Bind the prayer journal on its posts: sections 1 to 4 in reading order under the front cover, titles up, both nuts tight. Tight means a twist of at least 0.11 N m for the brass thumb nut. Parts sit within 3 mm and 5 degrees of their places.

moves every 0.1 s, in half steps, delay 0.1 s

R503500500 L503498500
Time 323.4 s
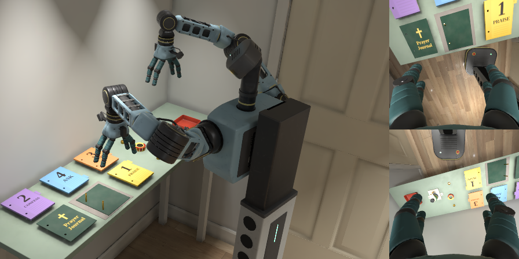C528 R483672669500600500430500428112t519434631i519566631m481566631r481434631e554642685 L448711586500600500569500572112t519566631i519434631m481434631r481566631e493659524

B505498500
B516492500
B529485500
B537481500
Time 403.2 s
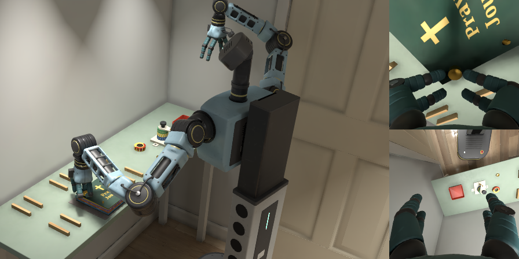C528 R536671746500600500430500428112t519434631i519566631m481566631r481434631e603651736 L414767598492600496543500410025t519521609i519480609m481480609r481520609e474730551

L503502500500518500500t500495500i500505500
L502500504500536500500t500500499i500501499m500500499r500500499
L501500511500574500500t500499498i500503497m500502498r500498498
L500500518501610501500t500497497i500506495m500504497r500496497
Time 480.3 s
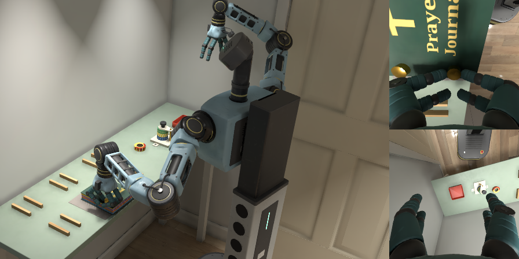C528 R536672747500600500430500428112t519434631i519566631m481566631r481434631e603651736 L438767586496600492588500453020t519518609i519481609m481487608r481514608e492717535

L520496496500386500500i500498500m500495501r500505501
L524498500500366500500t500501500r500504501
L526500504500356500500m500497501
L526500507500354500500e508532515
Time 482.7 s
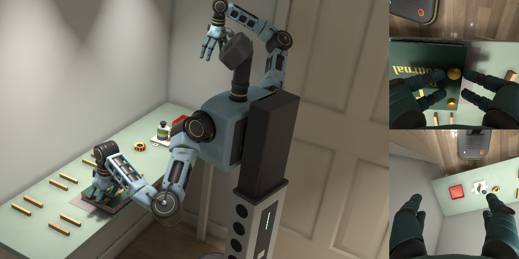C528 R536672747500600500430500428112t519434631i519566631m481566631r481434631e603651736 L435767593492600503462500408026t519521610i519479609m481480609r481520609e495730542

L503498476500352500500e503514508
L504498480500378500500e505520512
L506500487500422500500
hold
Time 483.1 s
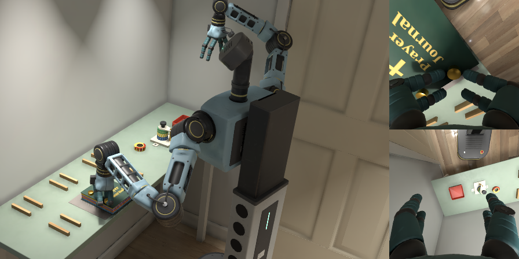C528 R536671747500600500430500428112t519434631i519566631m481566631r481434631e603651736 L435767589492600497537500407026t519521610i519479609m481480609r481520609e496732543

L503500497
hold
hold
L501500501500502500500t500495500i500505500m500504501r500495501
L501502501500506500500
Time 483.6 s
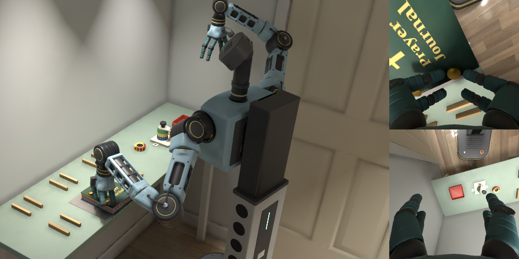C528 R536671747500600500430500428112t519434631i519566631m481566631r481434631e603651736 L435767589492600496546500411025t519521609i519479609m481480609r481520609e496733543

L500502503500518500500t500495499i500505499m500505500
L499502504499536501500t500499499i500502499m500501499r500499499
L498500511499572501500t500498498i500503497m500503497r500497497
L500500518500608500500t500496497i500506496m500505496r500495496
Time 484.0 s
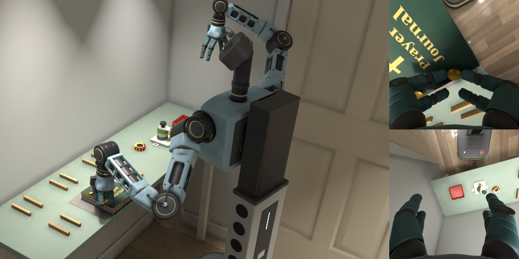C528 R536671746500600500430500428112t519434631i519566631m481566631r481434631e603651736 L435768589492600497534500406018t519517609i519483609m481484609r481515609e496732543

L501498523500632500500m500504497
L507500522500642500500t500495497i500506497m500504498r500496498
L510498522501646501500t500495498
L514498520501646501500m500501500e492460479
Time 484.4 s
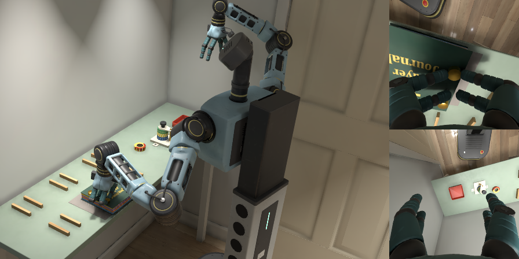C528 R536671746500600500430500428112t519434631i519566631m481566631r481434631e603651736 L435768593492600503464500407016t519516608i519484608m481489605r481510606e494727540

L519498517501648501500t500496498e495474488
L523498513500646500500e497486495
L526498510500646500500i500505498r500501501
L526500504500646500500m500499501e500500500
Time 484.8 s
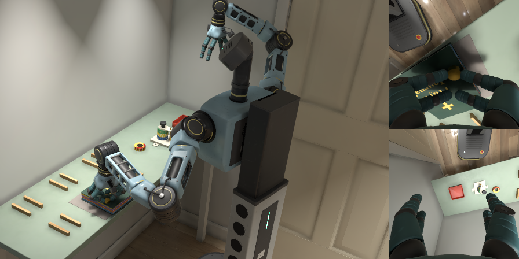C528 R536671746500600500430500428112t519434631i519566631m481566631r481434631e603651735 L438768596497600508407500464016t519516609i519484608m481489605r481509605e493722537

L527500500500648500500e500496497
L527500494500648500500t500497499
L525498490500648500500i500504498e501496496
L522498485500646500500e498492496
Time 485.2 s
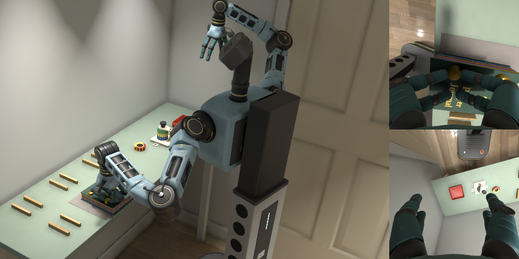C528 R536671746500600500430500428112t519434631i519566631m481566631r481434631e603651736 L442768595504600508411500545016t519516609i519484609m481489606r481510606e493721537

L519500482500646500500r500501500
L514500478500646500500e501494496
L510500477500648500500m500499501e498490496
L504500474500648500500e498490496
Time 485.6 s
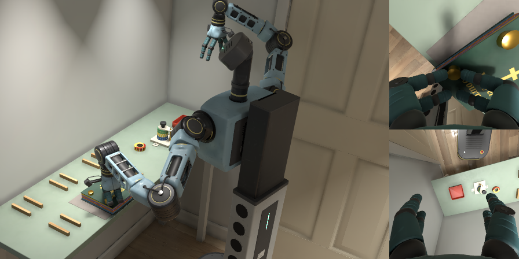C528 R536671746500600500430500428112t519434631i519566631m481566631r481434631e603651736 L445768592509600502473500596016t519516609i519484609m481488606r481511606e493720536

L500500476500648500500e500494497
L494500476500646500500e498490496
L489498479500646500500e500500500
L485498481500648500500e497498500
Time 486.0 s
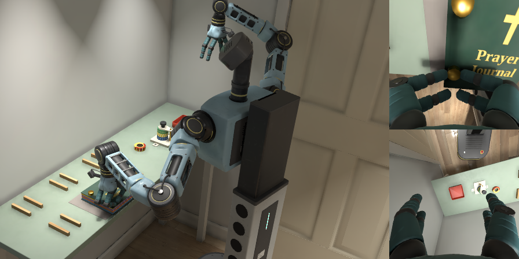C528 R536671747500600500430500428112t519434631i519566631m481566631r481434631e603651736 L444768588508600495553500585016t519516609i519483609m481488607r481511606e493719536

L481500486500648500500e501506501
L480500490500640500500e500498497
L486500495500600500500e497494497
L493500496500556500500
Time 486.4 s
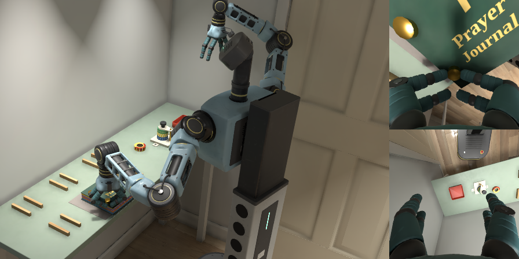C528 R536672747500600500430500428112t519434631i519566631m481566631r481434631e603651736 L441768586502600491598500520016t519516609i519483609m481488607r481511606e493719536

hold
hold
Lt500497499i500504499m500501500r500499501
L503498500r500500501
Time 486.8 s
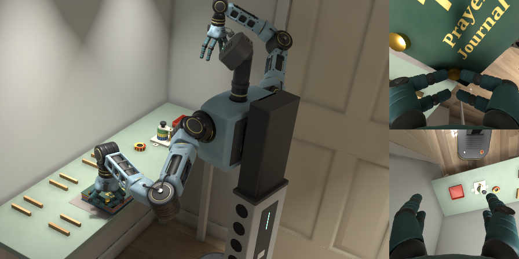C528 R536672747500600500430500428112t519434631i519566631m481566631r481434631e603651736 L440768586501600491600500505015t519515609i519484609m481488607r481511607e492718535

Lt500499499i500502499
Lt500500499i500501499m500499500r500500499
Lt500502499i500499499m500497500r500503499
L501498499t500504499i500497499m500495500r500505499
L503496500500488500500t500504500i500496499m500495500r500505500
L507496501500466500500t500502500
L513496501500434500500i500499500m500496501r500504501
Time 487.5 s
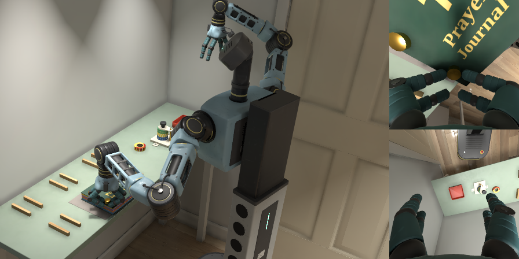C528 R536671746500600500430500428112t519434631i519566631m481566631r481434631e603651736 L440768586501600491600500506023t519519608i519481609m481484607r481515606e492718535

L519496506500398500500r500504502
L520498510500372500500m500497501
L521498516500356500500
L518500519500352500500m500499501r500502501e508530515
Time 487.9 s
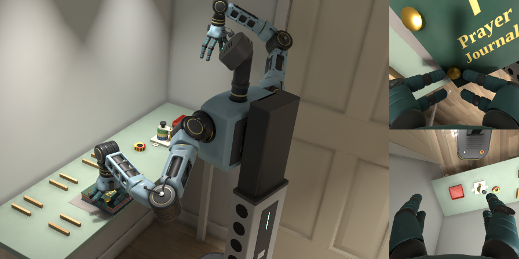C528 R536671746500600500430500428112t519434631i519566631m481566631r481434631e603651736 L443767587505600493586500552024t519520609i519479609m481481608r481519608e493722537

L514498520500350500500e505524512
L510498522500350500500r500501501e502508504
L503498524500350500500e502512507
L497500524500350500500e499504501
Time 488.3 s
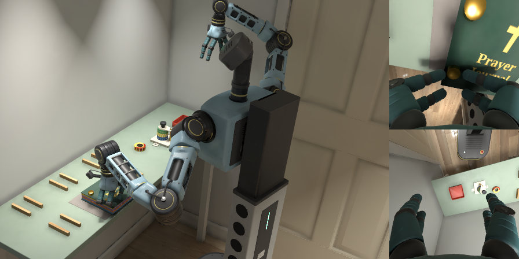C528 R536672747500600500430500428112t519434631i519566631m481566631r481434631e603651736 L445767590509600498518500598024t519520609i519480609m481480609r481520609e495726539

L493500523500350500500e500510506
L490500520500350500500e502514507
L485498516500350500500e502510507
L481498512501350499500e502516510
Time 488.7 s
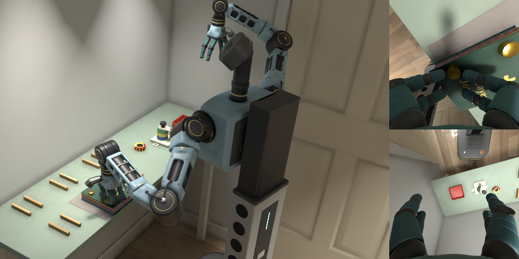C528 R536672747500600500430500428112t519434631i519566631m481566631r481434631e603651736 L444767594507600505438500579024t519520609i519480609m481480609r481521609e495728540

L479498508500350500500e500508506
L480502504500374500500e500504503
L489504501500420500500e500496497
L496506499
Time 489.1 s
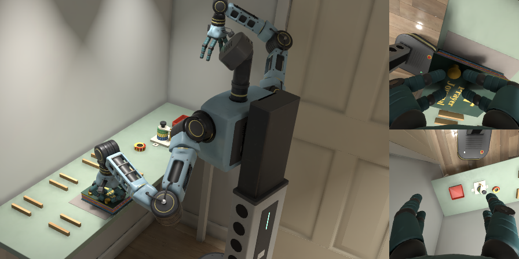C528 R536671747500600500430500428112t519434631i519566631m481566631r481434631e603651736 L440767596501600508400500508024t519520609i519480609m481480609r481521609e495729541

hold
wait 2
Lt500501501i500500501
hold
hold
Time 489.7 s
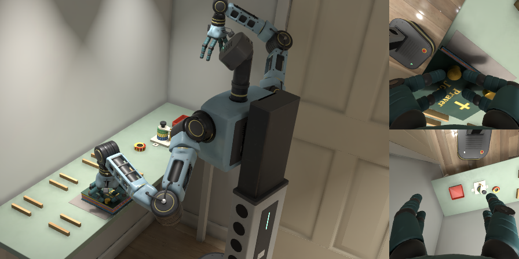C528 R536672747500600500430500428112t519434631i519566631m481566631r481434631e603651736 L440768596500600509400500492024t519520609i519480609m481480609r481521609e495729541

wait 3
Lt500495500i500505500m500505500r500495500
L501500499
Lt500495500i500505500m500505500r500495500
Lt500501500i500505500m500505500r500495500
Li500499500m500505500r500495500
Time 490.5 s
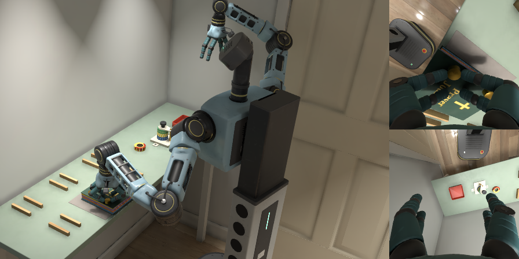C528 R536672747500600500430500428112t519434631i519566631m481566631r481434631e603651736 L440768596500600509400500492016t519516609i519484609m481484609r481516609e495729541

L501500499i500499500m500505500r500495500
Lm500505500r500495500
Lm500505500r500495500
Lm500505500r500495500
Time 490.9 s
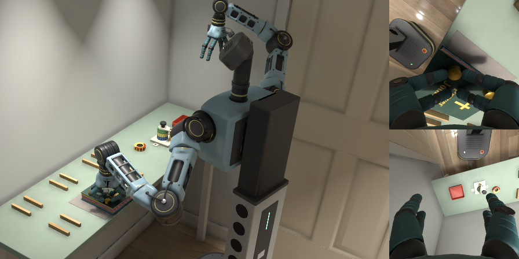C528 R536672747500600500430500428112t519434631i519566631m481566631r481434631e603651736 L440768596500600509400500492019t519518609i519483609m481490609r481511609e495729541

L501502499m500505500r500495500
L501502499501502501500t500495497i500508495m500506495r500494495
Lt500490493i500515489m500512489r500488488
Lt500487490i500520484m500516483r500484482
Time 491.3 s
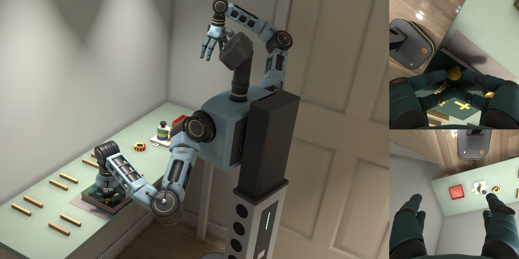C528 R536672747500600500430500428112t519434631i519566631m481566631r481434631e603651736 L440768596500600509400500492017t519517609i519484609m481494609r481506609e495729541

Lm500515485r500485484
Lt500488492m500515486r500484485
Lr500485486
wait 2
L503500500500514500500
L506500500500528500500
L507500498500538500500
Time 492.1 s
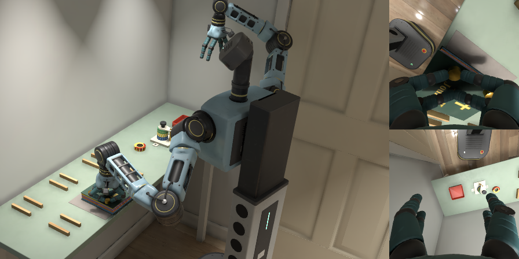C528 R536672747500600500430500428112t519434631i519566631m481566631r481434631e603651736 L440768596499600509400500494014t519515607i519485608m481495606r481505607e495729540

L508500497500542500500
L508500497500542500500
L508500497500542500500
L505500497500530500500
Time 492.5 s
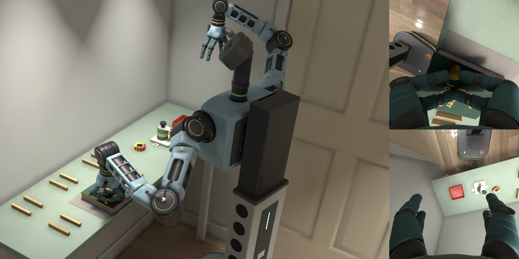C528 R536672747500600500430500428112t519434631i519566631m481566631r481434631e603651736 L441768596502600509401500516011t519514606i519487607m481497606r481504606e495727540

hold
hold
hold
hold
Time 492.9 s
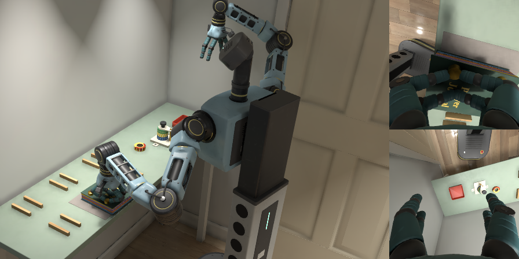C528 R536672747500600500430500428112t519434631i519566631m481566631r481434631e603651736 L442768596503600508404500529012t519514607i519487607m481496606r481505607e494726539

Lt500494496i500510493m500508493r500491493
Lt500499500i500501500m500501500r500499500
Lt500502500i500499500m500498500r500502500
L501498499t500505500i500495500m500495500r500505500
Lt500508500i500493500m500487500r500513500
L501498499500496500500t500507502i500492501m500487502r500512501
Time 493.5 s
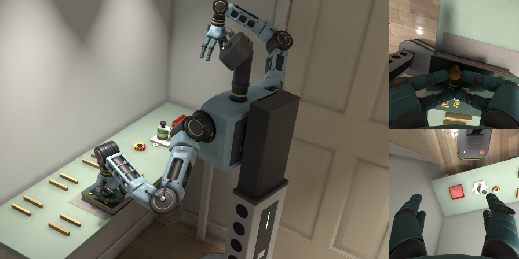C528 R536672747500600500430500428112t519434631i519566631m481566631r481434631e603651736 L441768596503600508404500529017t519517607i519484608m481493607r481507608e494726539

L497494500500478500500t500502501i500496501r500510501
L493492499500456500500t500498501i500500501
L490492499501442501500m500497501
L490496499500438500500
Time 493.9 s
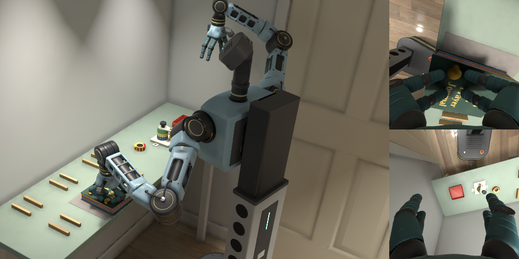C528 R536671746500600500430500428112t519434631i519566631m481566631r481434631e603651736 L441768596502600508402500519027t519522608i519478608m481481609r481519609e494727539

L494502498500456500500
L497504500500474500500
L500504500
hold
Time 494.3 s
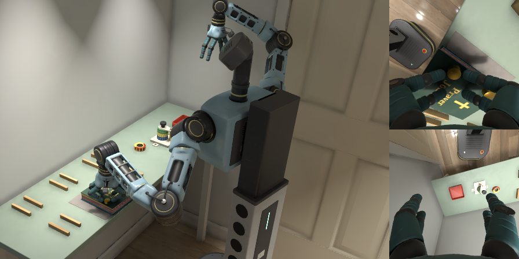C528 R536671747500600500430500428112t519434631i519566631m481566631r481434631e603651736 L439768596500600509400500491024t519520609i519480609m481480609r481520609e495729541

hold
hold
L501500499
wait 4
Lt500496500i500505500m500505500r500495500
L503500497
L503500497500502500500t500496501m500505500
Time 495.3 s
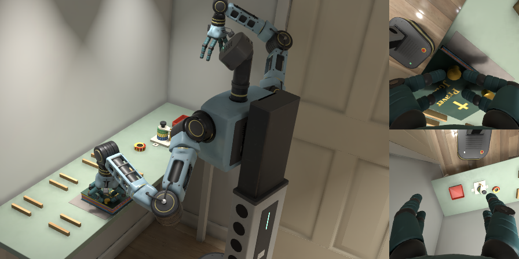C528 R536672747500600500430500428112t519434631i519566631m481566631r481434631e603651736 L439768596499600509400500490022t519519609i519481609m481481609r481519609e495729541

Lt500500501i500499500m500505500r500495500
Lt500501500m500505500r500495500
Lm500505500
Lm500505500r500495500
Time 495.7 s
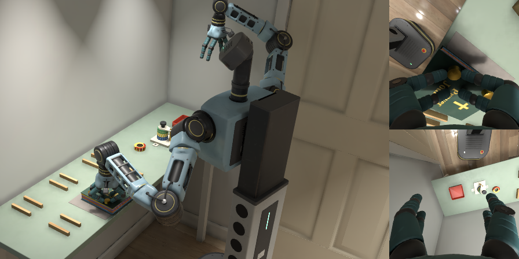C528 R536672747500600500430500428112t519434631i519566631m481566631r481434631e603651736 L439768596499600508400500491019t519517609i519482609m481487609r481513609e495729541

Lm500505500r500495500
Lm500505500r500495500
Lm500505500r500495500
L501502499t500498499i500504498m500503497r500497498
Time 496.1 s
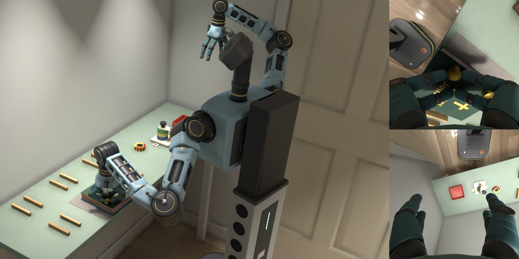C528 R536672747500600500430500428112t519434631i519566631m481566631r481434631e603651736 L439768595499600508400500491020t519518609i519482609m481493609r481508609e495729541

L501502499500502500500t500492495i500512493m500510491r500491492
Lt500488491i500518487m500515484r500485485
Lt500488491i500518486m500516484r500484484
Lt500490494i500515490m500513489r500487489
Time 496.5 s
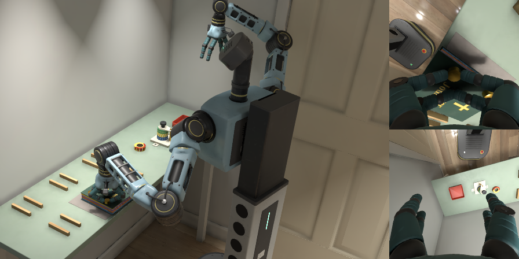C528 R536671746500600500430500428112t519434631i519566631m481566631r481434631e603651736 L439768595500600508400500492014t519515607i519485607m481495607r481505607e495729541

Lt500494497i500510494m500509493r500491494
Lt500495499i500508496m500507496r500493496
Lt500495498m500507495
Lt500494497i500509495m500508494r500492494
Lt500492495i500512492m500510491r500490491
L503502500501508501500t500491494i500514490m500513489r500487489
L506502500501524501500t500489493i500516488m500514487r500486488
L507500501500538500500t500489492i500518486m500515485r500485486
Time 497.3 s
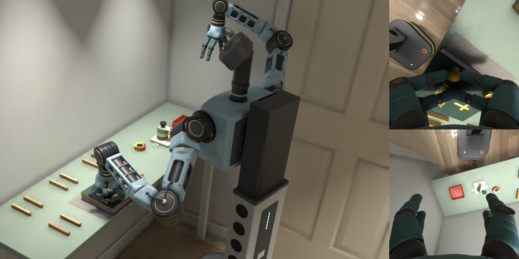C528 R536671746500600500430500428112t519434631i519566631m481566631r481434631e603651736 L439768595499600509400500494014t519515608i519485608m481495608r481505607e495729541

L510500501500548500500t500488491i500518485m500516484r500484485
L508500500500542500500
L507500498500528500500
Li500517487m500516485
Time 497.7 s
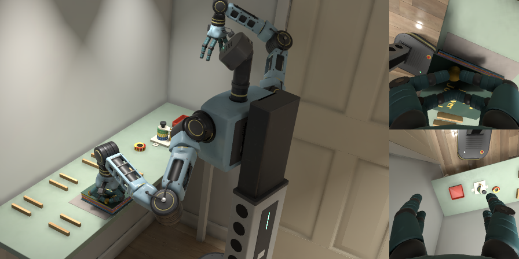C528 R536672747500600500430500428112t519434631i519566631m481566631r481434631e603651736 L441768595502600508402500517011t519514606i519487607m481496607r481504607e495727540

L503500500
hold
Lt500489492i500517486
L503500500501504501500
L504500498501516501500
L507500498500532500500
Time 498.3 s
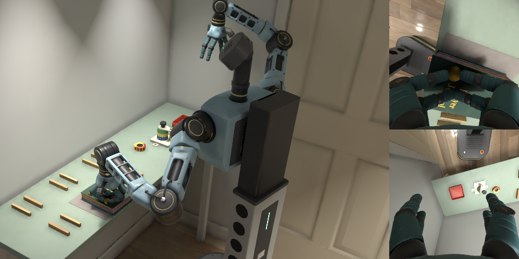C528 R536671746500600500430500428112t519434631i519566631m481566631r481434631e603651736 L441768595502600508402500521013t519515607i519486607m481496608r481505607e495726539

L508500497500544500500
L508500497500546500500
L508500497500534500500
L505500497500520500500
